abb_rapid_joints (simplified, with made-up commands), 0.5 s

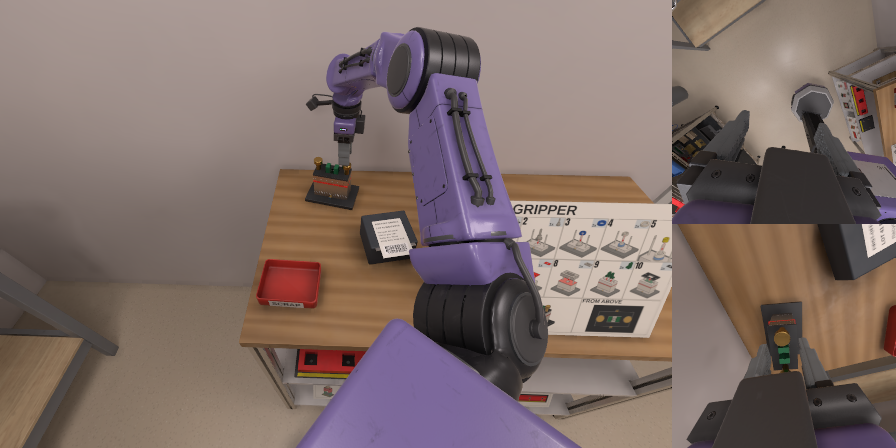R joints 133 38 -15 62 6 -73 138, 514 -597 165, 0 0 -100, -51 86 0, 42. L joints 170 -8 -42 81 53 -118 1, 403 427 509, 0 0 -100, 0 -100 0, 94. Torso joints 807. Base. Head -50 49. Camera 100 -60 669, 42 -50 -76, -77 -64 0
T_ROB_R: MoveAbsJ [132.7,37.7,-14.7,61.9,6.4,-73.4,137.9], v10, fine, tool0;
T_ROB_R: g_MoveTo 41.8;
T_ROB_L: MoveAbsJ [169.7,-8.4,-41.7,81.5,53.1,-118.4,0.8], v10, fine, tool0;
T_ROB_L: g_MoveTo 94.0;
Set_torso [807.0];
Set_base [0.0,0.0,0.0];
Set_head [-50.3,49.5];

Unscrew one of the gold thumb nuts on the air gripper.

T_ROB_R: MoveAbsJ [130.7,38.6,-14.2,61.6,6.0,-71.4,136.6], v30, fine, tool0;
T_ROB_L: MoveAbsJ [169.7,-8.4,-41.6,81.4,53.2,-118.5,0.8], v10, fine, tool0;
Set_head [-50.2,49.5];
